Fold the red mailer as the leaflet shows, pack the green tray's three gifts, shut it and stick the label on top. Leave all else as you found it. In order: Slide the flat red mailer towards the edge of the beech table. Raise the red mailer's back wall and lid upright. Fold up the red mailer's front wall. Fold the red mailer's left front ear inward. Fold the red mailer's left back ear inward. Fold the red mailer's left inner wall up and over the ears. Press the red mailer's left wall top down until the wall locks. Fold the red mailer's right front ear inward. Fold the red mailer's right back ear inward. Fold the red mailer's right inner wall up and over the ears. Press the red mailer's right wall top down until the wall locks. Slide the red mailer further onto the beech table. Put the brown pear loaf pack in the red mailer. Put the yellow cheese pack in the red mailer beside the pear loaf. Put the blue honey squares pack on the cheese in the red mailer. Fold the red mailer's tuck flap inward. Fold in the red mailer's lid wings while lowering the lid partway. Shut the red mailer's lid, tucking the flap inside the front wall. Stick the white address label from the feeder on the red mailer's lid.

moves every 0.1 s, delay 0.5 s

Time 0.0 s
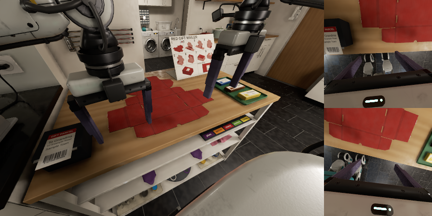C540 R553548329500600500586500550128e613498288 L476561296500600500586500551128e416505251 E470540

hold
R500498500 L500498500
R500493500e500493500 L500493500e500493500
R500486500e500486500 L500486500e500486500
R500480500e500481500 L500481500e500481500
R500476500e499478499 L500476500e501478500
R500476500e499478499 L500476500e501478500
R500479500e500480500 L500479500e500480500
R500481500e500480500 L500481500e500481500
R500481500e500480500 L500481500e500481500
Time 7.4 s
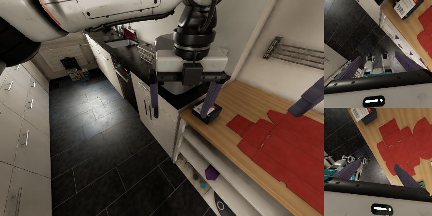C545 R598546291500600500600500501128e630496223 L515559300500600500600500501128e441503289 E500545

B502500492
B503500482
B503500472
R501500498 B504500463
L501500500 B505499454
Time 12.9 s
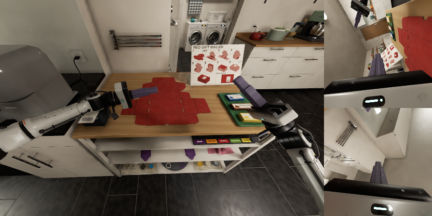C545 R565546335440447560497426432000e606598223 L493573357590498543500600505000e388563268 E500545

R482545549456490519500 L473529527468469482500e531533500
R484542544456496515500 L474527523471470482500e533524507
R489537537459504511500 L477524521474472484500e533515513
R493533532461509509500 L478522520475473485500
R498533532460515509500e508454543 L477521521474471484500
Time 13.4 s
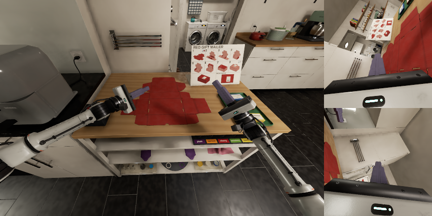C545 R559568363447460575557418497000e608593240 L478586377556515581544578456000e394577264 E500545

R503533531459520508500 L477521523473469484500
R504530525463520506500 L480518521475471487500
R507523520470520505500 L483514519478475489500
R507520517473520505500 L485510517481479491500
R508518516476519504500 L491505509489487495500
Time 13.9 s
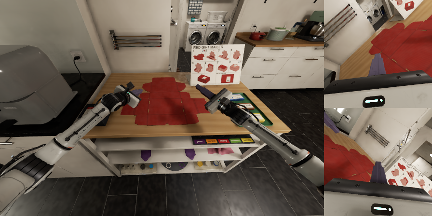C545 R552589385455511589578457545000e616573261 L465600389520548585587531462000e412584272 E500545

R509516516478519503500
R510516515479519503500 L498500500
R507511510484515502500
R503506504
hold
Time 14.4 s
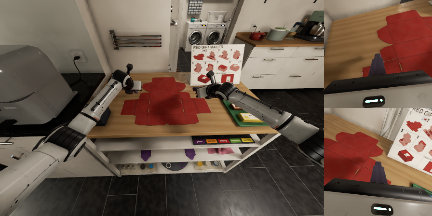C545 R554603398483560578596492527000e602561282 L455608399499578562600500502000e431570288 E500545

R502500499500500500500
hold
R500500501
hold
hold
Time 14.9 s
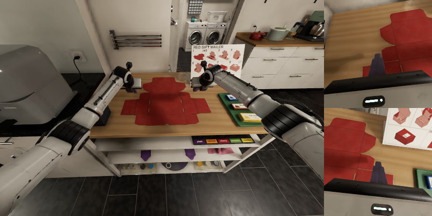C545 R558609403498579562600500504000e586556291 L455609399498579562600500504000e432570288 E500545

R499517500 L501518501
R498533501 L501534501
R498533500 L502532500
R498520498 L502520498
R497509492 L503509492
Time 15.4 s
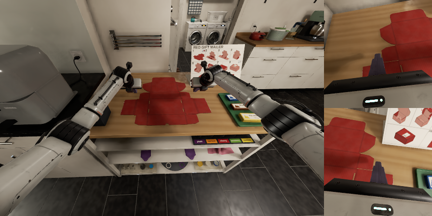C545 R558608403497579562600500504000e586556291 L455609399498579562600500504000e432570288 E500545

R495502484 L504503485
R496502470 L503503471
R498502458499501500500e537508480 L500503460499501500500e474525476
R499502453499501500500e537506477 L498503454
R498502452499501500500e532506477 L497503454
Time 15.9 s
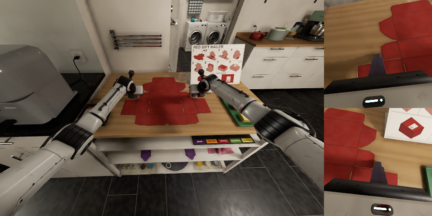C545 R557621403498579562600500504000e584562290 L456621399498578562600500504000e433575286 E500545

R499502452e528505478 L498503454498501500500
R499502452498501500500e525503478 L498503454
R498502452e522502479 L498503454
R498502454e519502480 L498503455498501500500
R499502463e515501484 L498503463
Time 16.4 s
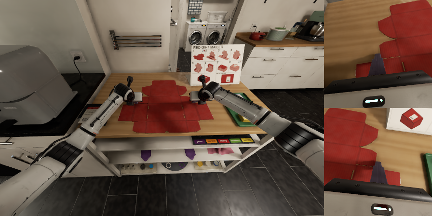C545 R555621383498578563600500503000e602566279 L456621381498578563600500503000e421587273 E500545

R499502474499501500500e510500490 L499503473
R500502487e504500495 L499503486498500500500
R500501496 L499502495
R502494501 L498495499
R503487504499500502540 L497488499500501502536
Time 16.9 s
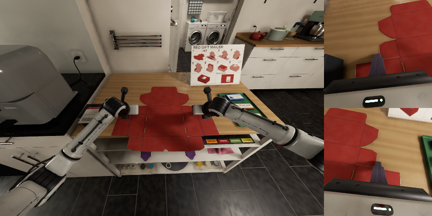C545 R554621358499578562600500501000e614567268 L456621357500578563600500501000e411594259 E500545

R503484507499499509540 L498485488508508510500
R503487507498499517540 L500488474515516520500
R503487508497499520540 L502490467519519524500
R502487509497499521540 L502490467520520524500
R501488511498499522540 L500492468519520524500
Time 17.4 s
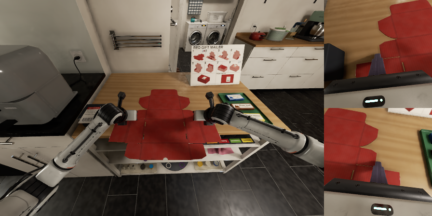C545 R555619353499579562600500500000e616566267 L455619352499578562600500501000e409594257 E500545

R500489512498499523540 L498494469519519524500
R500490514498499524528 L497496470520519524500
R499491515498499524500 L496497470520519524500
R498492516497499524500 L495498470520519524500e470469475
R497491516497499524500 L495499470520520524500e473467480
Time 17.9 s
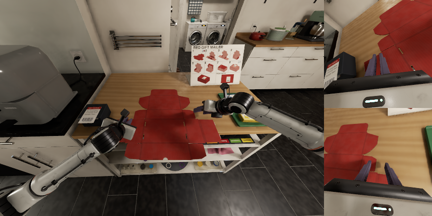C545 R556612358472577558594533501073e623562260 L455613337496555584588541477033e393591240 E500545

R495492517498499526500 L496500470519520524500e478469483
R491493518498499527500 L497501468519519524500e482471488
R486495519497499528500 L497503467520520524500
R484496519497499527500 L497506469519519522500
R489498512498500517500 L499504481512512513500
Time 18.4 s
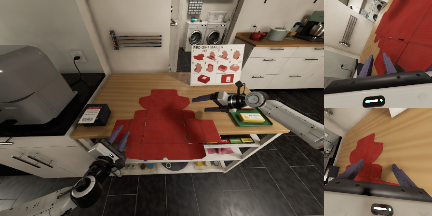C545 R556607366440559554570572500109e621566260 L453612320512522597548584475036e377576224 E500545

L500503494
L501516500
R501501500 L501529501
R500501501500500500500 L500522501
hold
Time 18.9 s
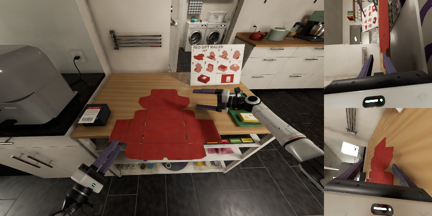C545 R550603376417525549527596496109e606578268 L451614302542501591501600498036e370564220 E500545

hold
hold
L517500508
L535500516
L542499518
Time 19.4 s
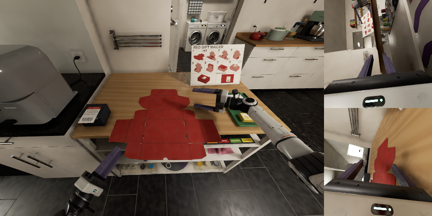C545 R549603376417524550525597496109e606578268 L452623302543500590500600500036e373570220 E500545

L542499517
L541500517
L539500517
L531499514e520519511
L520500510500501500464
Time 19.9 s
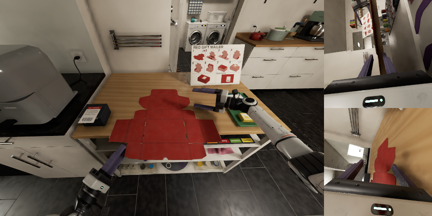C545 R549603376417524550525597496109e606578268 L461622307543500590501600500036e379579221 E500545

L510500505
hold
hold
hold
hold
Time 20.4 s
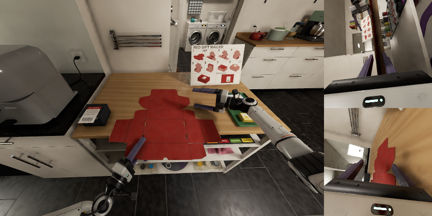C545 R549603376417524550525597496109e606578268 L481622316543499590500600500036e390592226 E500545

hold
hold
hold
R499501500 L500501501503499500500
R498501501 L500502501507499500500
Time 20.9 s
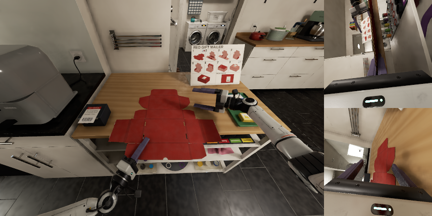C545 R549603376417524550525597496109e606578268 L483622316544500590500600500003e391592227 E500545

R497502501 L500503500510500500500
R496502502500501500500 L500503500512500500500
R496503502 L500504501512500500500
R493503502 L501504500511500500500
R483502506 L501503500506500500500
R472501510
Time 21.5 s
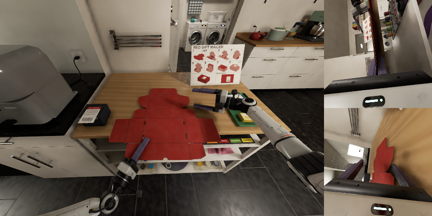C545 R549604376417524550525597496109e605578268 L483623317543491590500599510003e393594228 E500545

R467500512 L500501500
R467501513e483499513
R467501513e482497514
R469501511
R481500507
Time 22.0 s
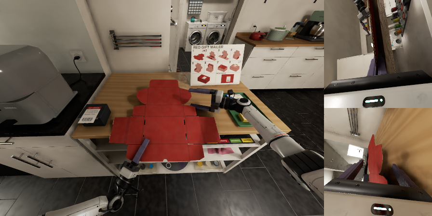C545 R541605379417523550525597496109e601579271 L483624317543477587500597526003e398597230 E500545

R494498501502500500500 L500501501499500499500
R501488492511498500500 L500499501491500499500
R501479484521495499460 L499497501483500500500
R501476480525494499460 L499496500483500500500
R501478479525493499460 L500497500487500500500
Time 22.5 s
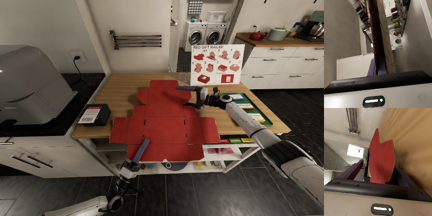C545 R525605385417523550525597496109e591579277 L483624317544477587499597526003e398597230 E500545

R502483478526491497500 L500499500491500501500
R502487477526489496460 L499502500
R502492477525488494472
R502496476524488493500e502496503
R502501474524488492500e504495503
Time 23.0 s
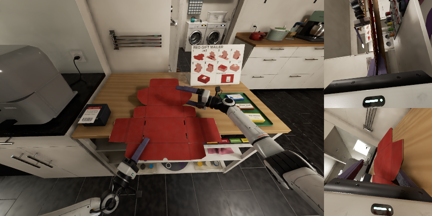C545 R525596377413507549525591532100e594585270 L483622316544495590502600504003e392593226 E500545

R502506473524487490500
R502508473523487489500
R502509474522488488469
R502517477522488485500
R501525481522488481500
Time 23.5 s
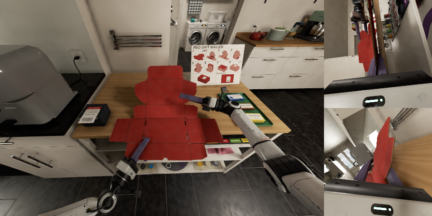C545 R526592363404497529521562576051e594586269 L483622316546498589501600502003e391592226 E500545

R501527484521488480500
R502527484521489480500
R503524487523494482500
R503521490524499485500e521507476
R502517492525501488500e521509470
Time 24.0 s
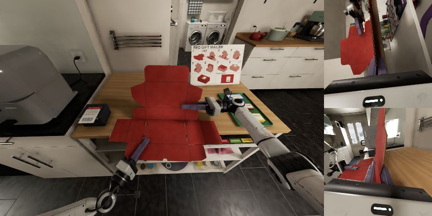C545 R527600351402516508510518598020e596583271 L483622316546500589500600500003e390592226 E500545

R502514493526502491500e518510468
R502511493526503494500
R501508493522502497500
R499504499503501499500
R498501507482500501500
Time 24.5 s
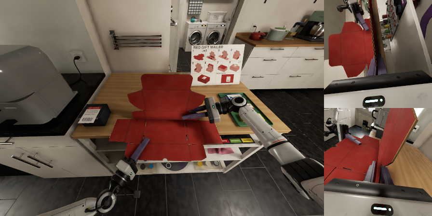C545 R529611345410542513500471596020e605584262 L483622316546500589500600500003e390592226 E500545

R498499511472500502500
R498498510470500502480
R498498510471500502500
R498499511472500501500
R500500511476500500500
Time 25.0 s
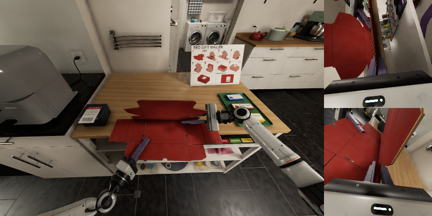C545 R529614344413544521500456590020e607586257 L483622316545500589500600500003e391592226 E500545

R499501509479500500500
R500501509482500500500
R500501506489500500500
hold
R501500500
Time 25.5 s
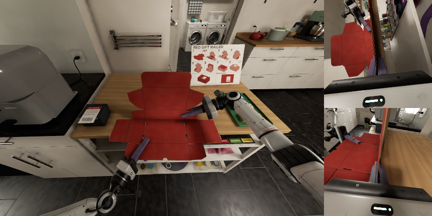C545 R528614349412547496500508600002e594576278 L483622316544500590500600500003e391592226 E500545

hold
hold
L500500500500500500513
hold
hold
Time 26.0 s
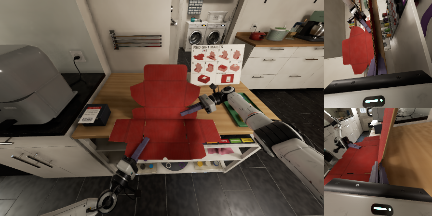C545 R528614352412545487499526597002e585569287 L483622317544500590500600500003e391593226 E500545

L500500499
hold
hold
L500500499
L499500490500505500500
L497500479500511500500
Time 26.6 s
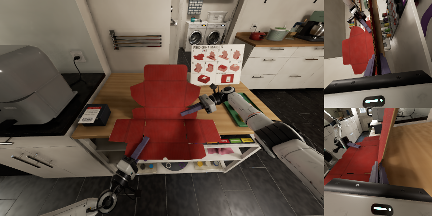C545 R528614352412545488500526597002e585569286 L483622317544500590500600500016e391593226 E500545

L496500472500514500500
L496500470500515500484
L497500480500510500500
L499500494499504500500
L500497501490501500500
L499495503479499500500
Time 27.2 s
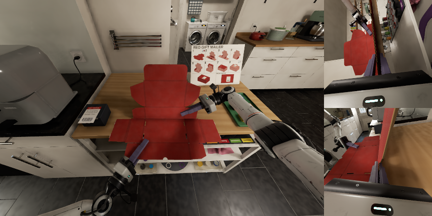C545 R528614352412545488500526597002e585569286 L482622310553500585500600500016e384586226 E500545

L499494503477499500500e489485494
L500495502479500500500e491486501
L501495502481499500500
L501496503480499500500
L500497504479500500500
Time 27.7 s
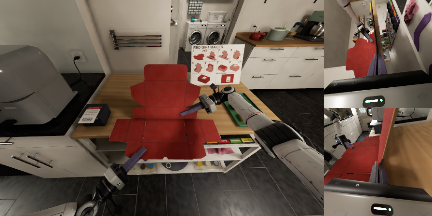C545 R528614352412545488500526597002e585569286 L481621304563509577500599489002e378577225 E500545

L500498504479500500500
L500498504479500501500
L500498505478500501500
L500498505477500500500
L500499505478499500500
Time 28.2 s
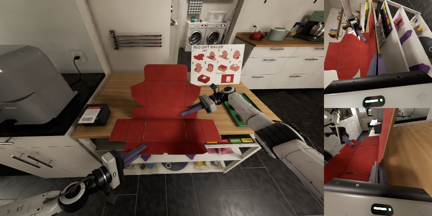C545 R529614352412545488500525597002e586569286 L481618304563537568500588452002e373567233 E500545

L500499505478499501500
L500499505477500501500
L500500506476499501500
L500501507475499501500
L499502508473499501500
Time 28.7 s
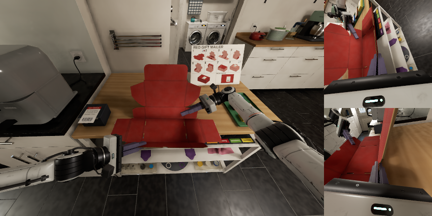C545 R528614352412545488500525597002e586569286 L481616307563561548500562421002e372554247 E500545

L499503508472499502500
L499504508471499502500
L500504508471499502500
L500506507471500502500
L500507507471500501500
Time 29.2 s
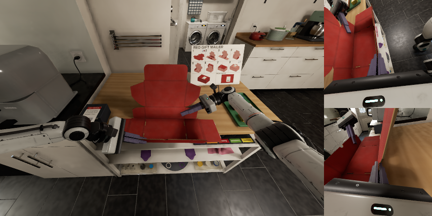C545 R528614352412545488500525597002e586569286 L481614310564575516500522402003e377546262 E500545

L500507507471500502500e539511528
L500507506474500502500e540510525
L499504500494500501500e508501505
L499502494518500501500
L498501491528500501500
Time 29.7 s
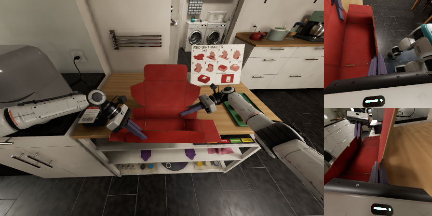C545 R528614352412545488500526597002e585569286 L481614314564573474499467406003e392551278 E500545

L498501491529500501540
L498502492527501501540
L498502493525501501540
L499503494521501501540e482493480
L500500495517501500540e487495484
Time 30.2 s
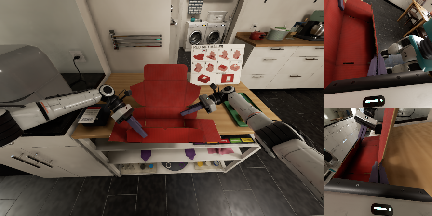C545 R528613352412545488500526597002e585569287 L482614315564571469500460408003e391549277 E500545

L498500497514500500540e490497486
L495500498512500499530
L485500502507500499500
L474501507502500500500
L469499513
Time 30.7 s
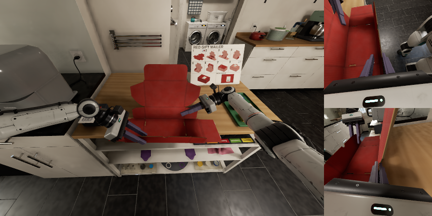C545 R528614352412545488500526597002e585569286 L481614311563578505500506400050e379546264 E500545

L471496518
L482492521
L493490522
L502489521
L508489520e509496517
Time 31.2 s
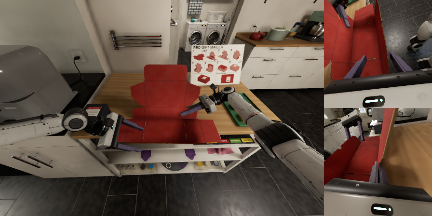C545 R528614352412545488500526597002e585569286 L473615312563576516500521402089e373545255 E500545

L515490518
R499500499 L521492514
L530496508
L536499502
L526501498
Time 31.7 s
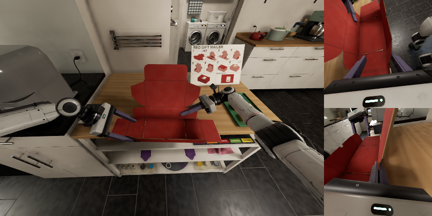C545 R529614352411545488500526597002e586569286 L467610323563576516500520402090e375543259 E500545

L508500499
L485499500
L468498500
L461498498e482496476
L462497497e483494476
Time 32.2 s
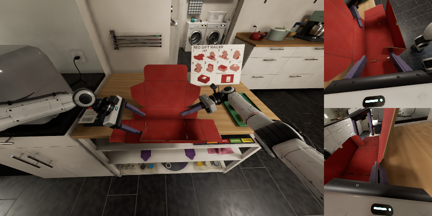C545 R529614352412545487499526597002e585568287 L481607328563576515500520402089e382544269 E500545

L476498497
L492500499
hold
hold
L494503509490488500460
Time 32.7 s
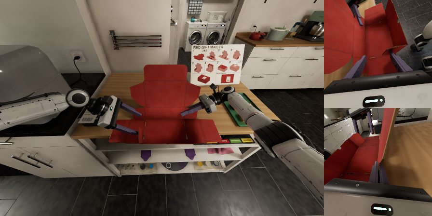C545 R528614352412545487499526597002e585569287 L468606327563576516500521402089e375542260 E500545

L489505518480476499460
L488505520476472498460
L487505520476472498460
L487506520477472499460e510495515
L487506520477471499460e511493516
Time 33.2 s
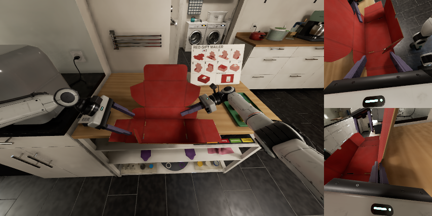C545 R528614352412545487500526597002e585569287 L464606327563576516503518402089e375542260 E500545

L488505520477471499460
L489505521478474499469
L495505527487485498500
L502504535497497496500
L505505538501502496500
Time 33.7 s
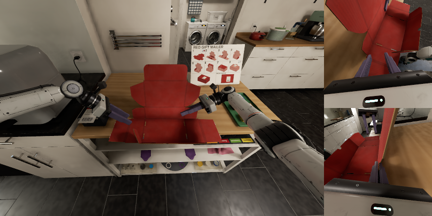C545 R528614352412545488500526597002e585569286 L457609339558581513553475419042e380540267 E500545

L505504536501502496500
L503503522501501498500
L504501507502500499500
L516499497502501497500
L529498493502503494500e500503499
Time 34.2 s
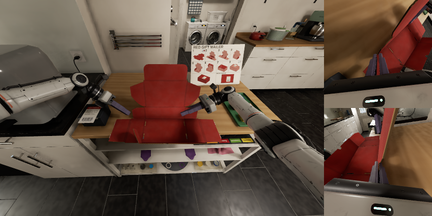C545 R528613352412545488500526597002e585569286 L454612354559580508570454446000e393544280 E500545

L523498495502503495500
L508499496
L500497488501502496500
L500495478501503494500
L502493474500500498500
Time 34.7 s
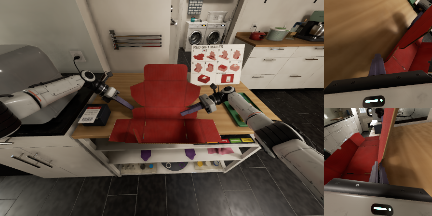C545 R528613352412545488500526597002e585569287 L460612360564576507565450443000e399547284 E500545

L505493474498497503500
L510493475498495505500
L515494478497495505500e489484492
L521495484497495505500e500484503
L526497490497494506500
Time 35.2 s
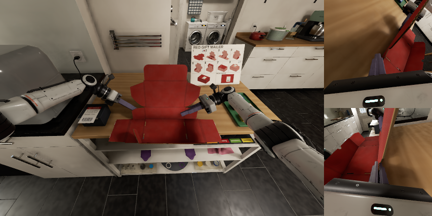C545 R528614352412545487499526597002e585568287 L464611353570571506559447439000e392548278 E500545

L529499496497495506500
L528500501497496505500
L517500503499497503500
L503500501
L486500498499499501500
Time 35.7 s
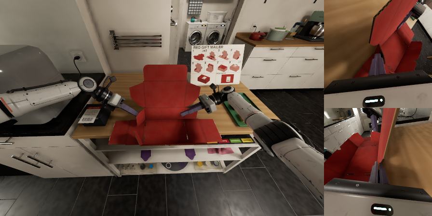C545 R528613351412545486498526597002e585568287 L472607342562578510570451448000e388540276 E500545

L472500498499498502500
L468501505
L471503511e494500495
L483503509
L493502502502500501500
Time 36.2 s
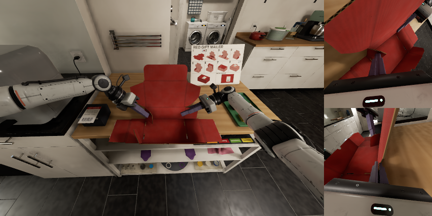C545 R528614352412545488500526597002e585569287 L480607342556582512576455453000e392537280 E500545

L491510492514499503500
L485518483527499505500
L486514479528501504500e470496463
L491507480522502503500e478499469
L492506481519501503500e483513470
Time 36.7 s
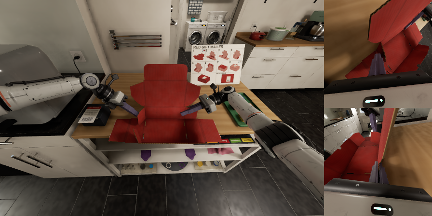C545 R528613352412545488500526597002e585569286 L467608345554583512578456455000e388537276 E500545

L491506481518501504500e484522467
L489503481519501505500e486522465
L489501481519500505500e489521465
L490500481519500505500e491518466
L489500481519500506500e493514468
